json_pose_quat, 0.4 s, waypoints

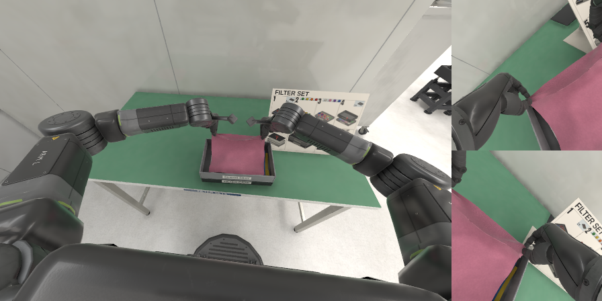R 535 -108 146, 0 0 -100, 99 13 0, 0, tips 15 49 122, 16 63 124, 7 45 63, -10 43 56, -22 42 51. L 528 107 152, 0 0 -100, -100 4 0, 0, tips 16 -47 122, 16 -61 124, 7 -45 63, -10 -42 56, -22 -42 51. Base. Head 6 52. Camera 69 8 635, 61 6 -79, 10 -99 0
{"right": {"position": [0.535, -0.108, 0.146], "rotation": [0.000, -0.659, -0.752, 0.001], "gripper": 0.000, "thumb": [0.015, 0.049, 0.122], "index": [0.016, 0.063, 0.124], "middle": [0.007, 0.045, 0.063], "ring": [-0.010, 0.043, 0.056], "little": [-0.022, 0.042, 0.051]}, "left": {"position": [0.528, 0.107, 0.152], "rotation": [0.001, -0.691, 0.723, -0.001], "gripper": 0.000, "thumb": [0.016, -0.047, 0.122], "index": [0.016, -0.061, 0.124], "middle": [0.007, -0.045, 0.063], "ring": [-0.010, -0.042, 0.056], "little": [-0.022, -0.042, 0.051]}, "base": [0.000, 0.000, 0.000], "head": [0.105, 0.906]}

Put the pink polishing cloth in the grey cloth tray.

{"right": {"position": [0.523, -0.108, 0.140], "thumb": [0.017, 0.063, 0.115], "index": [0.018, 0.048, 0.119], "ring": [-0.010, 0.042, 0.056], "little": [-0.021, 0.041, 0.051]}, "left": {"position": [0.516, 0.106, 0.147], "rotation": [0.001, -0.694, 0.720, -0.001], "thumb": [0.017, -0.061, 0.115], "index": [0.018, -0.045, 0.118], "little": [-0.021, -0.041, 0.051]}, "head": [0.107, 0.905]}
